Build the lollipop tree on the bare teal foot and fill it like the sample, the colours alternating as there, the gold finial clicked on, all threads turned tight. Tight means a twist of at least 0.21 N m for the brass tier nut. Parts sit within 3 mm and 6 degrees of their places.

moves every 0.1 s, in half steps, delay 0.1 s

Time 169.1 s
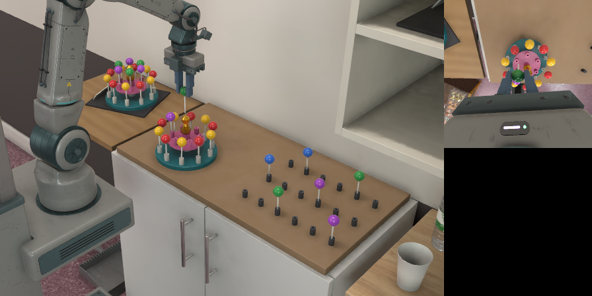C532 R475696633498600501578502438026e419598577

R497524501
R501512498
hold
hold
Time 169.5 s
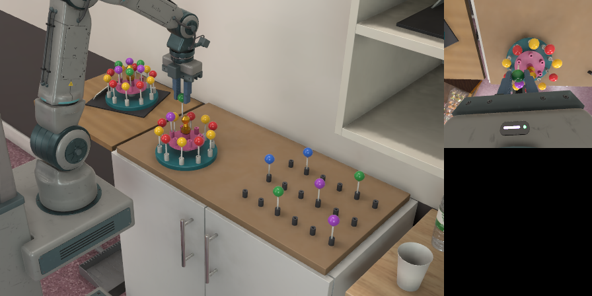C532 R474700633497600502578504438026e420599579

hold
hold
R500506500499500497500
R499514497
R497520497
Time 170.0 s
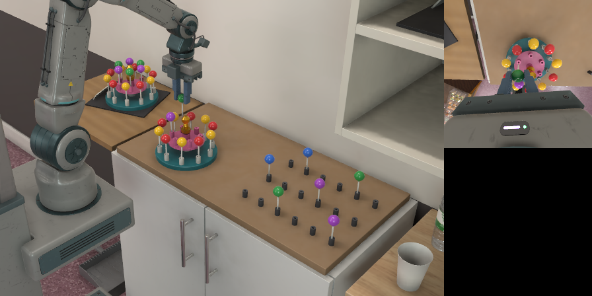C532 R474701633498600502578503438026e420599579

R499522497
R498524499
R500524500501500498500
R499526497502500496500
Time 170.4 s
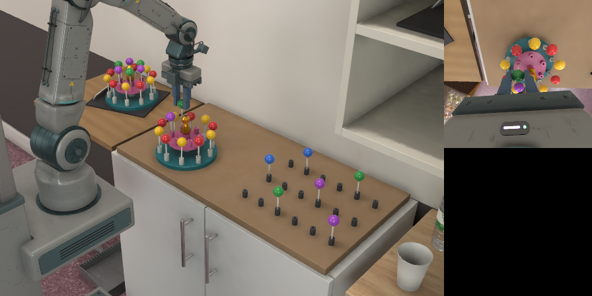C532 R473705633498600501578502438026e421599580

R499526497504500495500
R499522497
R498516499
R498510499
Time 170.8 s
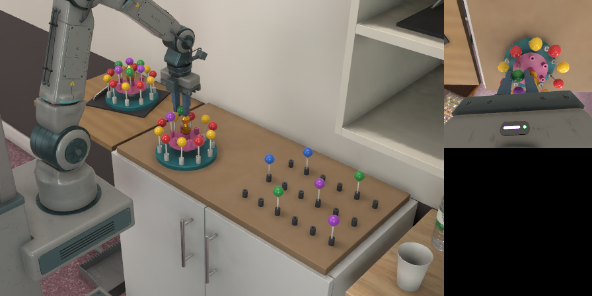C532 R473710632500600504579502438026e421599581

R500504500
R500504500500500500500
hold
hold
R500500500
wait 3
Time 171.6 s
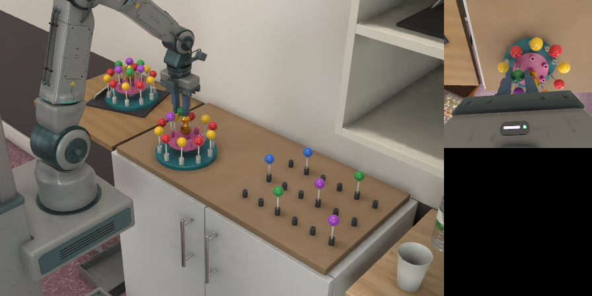C532 R473710632501600504579502438026e421599581

R500500500500500500510
R500502500
hold
hold
R500492500
